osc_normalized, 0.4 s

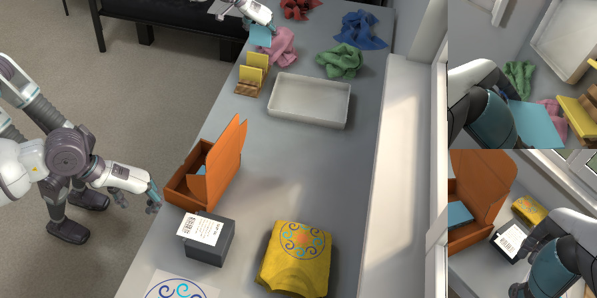R 668 -355 938, 0 0 -100, 96 28 0, 44, tips 21 26 153, 30 90 154, 5 91 154. L 757 537 918, 1 50 -87, -100 2 0, 58, tips 21 -3 154, 21 -108 155, 9 -56 78. Base. Camera 1067 -850 1830, -21 63 -75, 95 32 0

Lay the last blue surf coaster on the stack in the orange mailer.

[0.000, 0.000, 0.000, 0.000, 0.000, 0.000, 0.26, 0.000, 0.000, 0.000, 0.000, 0.000, 0.000, 0.000, 0.000, 0.000, 0.015, -0.700, 0.017, -0.265, 0.126, -0.767, 0.28, -0.003, 0.036, -0.004, -0.002, -0.032, 0.001, 0.000, 0.000, 0.000, 0.000, 0.000, 0.000]
